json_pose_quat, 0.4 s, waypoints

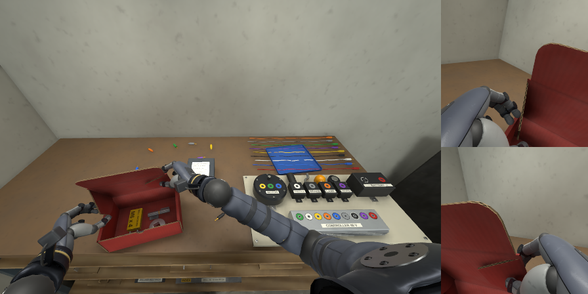R 531 14 981, 33 72 -61, 93 -13 35, 1, tips 14 40 122, 23 56 123, 9 57 123, -10 43 56, -22 42 51. L 489 196 966, 57 -56 -60, -77 -62 -15, 34, tips 15 -23 123, 24 -73 125, 6 -70 125, -10 -41 61, -22 -40 56. Base. Head -22 40. Camera 128 -32 1428, 71 -29 -64, -38 -93 0
{"right": {"position": [0.531, 0.014, 0.981], "rotation": [0.147, -0.627, -0.641, -0.417], "gripper": 0.001, "thumb": [0.014, 0.040, 0.122], "index": [0.023, 0.056, 0.123], "middle": [0.009, 0.057, 0.123], "ring": [-0.010, 0.043, 0.056], "little": [-0.022, 0.042, 0.051]}, "left": {"position": [0.489, 0.196, 0.966], "rotation": [0.129, 0.790, -0.419, 0.429], "gripper": 0.034, "thumb": [0.015, -0.023, 0.123], "index": [0.024, -0.073, 0.125], "middle": [0.006, -0.070, 0.125], "ring": [-0.010, -0.041, 0.061], "little": [-0.022, -0.040, 0.056]}, "base": [0.000, 0.000, 0.000], "head": [-0.385, 0.698]}

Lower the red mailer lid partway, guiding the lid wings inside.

{"right": {"position": [0.513, 0.018, 0.965], "rotation": [0.117, -0.606, -0.656, -0.435], "gripper": 0.000, "thumb": [0.013, 0.061, 0.113], "index": [0.022, 0.046, 0.119], "middle": [0.005, 0.040, 0.113], "little": [-0.021, 0.042, 0.052]}, "left": {"position": [0.471, 0.200, 0.942], "rotation": [0.145, 0.744, -0.498, 0.421], "gripper": 0.042, "thumb": [0.015, -0.019, 0.124], "index": [0.024, -0.079, 0.124], "middle": [0.006, -0.074, 0.126], "ring": [-0.010, -0.041, 0.064], "little": [-0.022, -0.040, 0.058]}}
